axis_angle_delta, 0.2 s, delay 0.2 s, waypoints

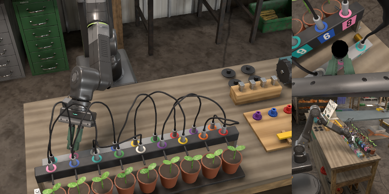R 654 -209 87, 58 -33 -75, -51 -86 0, 12. Base. Camera 1504 -178 1056, -71 18 -68, 26 97 -1

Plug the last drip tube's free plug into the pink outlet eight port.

position: -0.1 0.0 -0.4; rotation: -0.69 -0.36 0.63 0.2; gripper: 0.0
base: 0.0 0.0 0.0
